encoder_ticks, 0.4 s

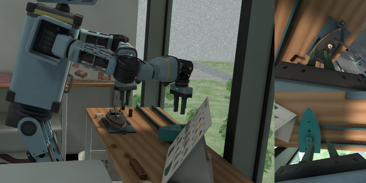R joints 84 22 -69 57 68 -92 6, 605 -219 942, 0 0 -100, -43 90 0, 40. L joints 95 10 -102 101 80 -78 -148, 367 -23 918, 0 0 -100, -88 -48 0, 22. Torso joints 497. Base. Camera 160 -1873 1394, 14 97 -21, 99 -13 6
3007,2303,1264,2696,2825,1000,2114,40,3134,2158,887,3196,2960,1156,362,22,497,0,0,2048

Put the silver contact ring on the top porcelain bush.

2998,2301,1288,2584,2804,1036,2193,40,3108,2099,868,3191,2931,1163,350,15,497,0,0,2048
